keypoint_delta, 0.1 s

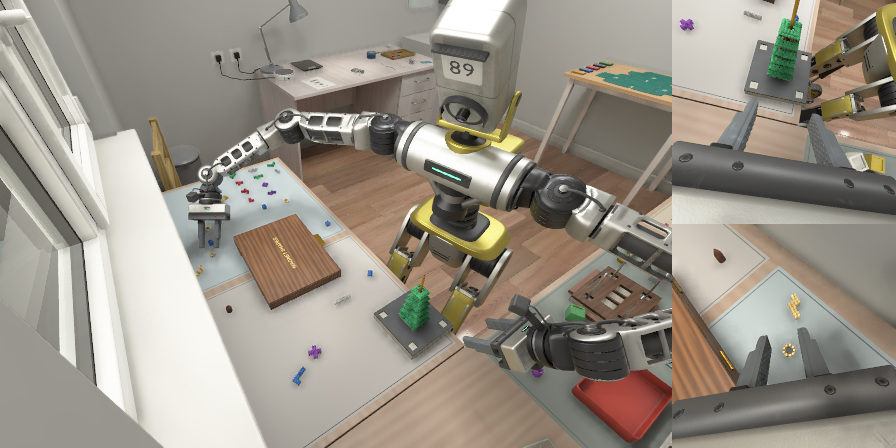R -383 710 717, 0 71 -71, -100 0 -1, 33. L 288 603 357, -40 71 58, 82 0 57, 60. Base. Camera 759, 0 66 75, 100 0 0

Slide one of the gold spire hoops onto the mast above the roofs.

R500500500499500500499500500 L500500500 B500500500
